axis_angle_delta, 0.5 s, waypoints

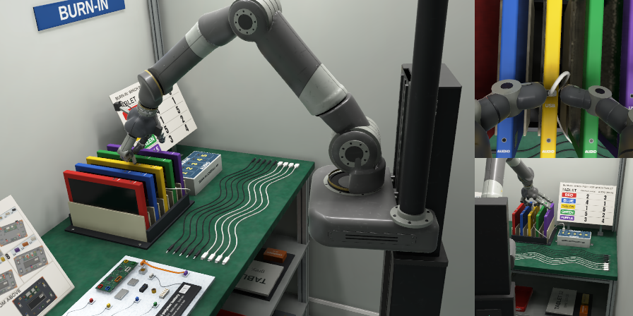R 735 -197 237, 45 -16 -88, -23 -97 5, 13, tips 0 -19 158, 30 125 157, 0 17 160, -30 124 157. Base. Camera 108 1139 854, 19 -89 -41, -98 -18 -6

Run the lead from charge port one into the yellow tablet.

position: 0.0 -0.1 -0.1; gripper: 1.3; thumb: 0.0 0.0 0.0; index: 0.0 -0.1 0.1; middle: 0.0 0.0 0.1; ring: 0.0 0.0 0.0
base: 0.0 0.0 0.0
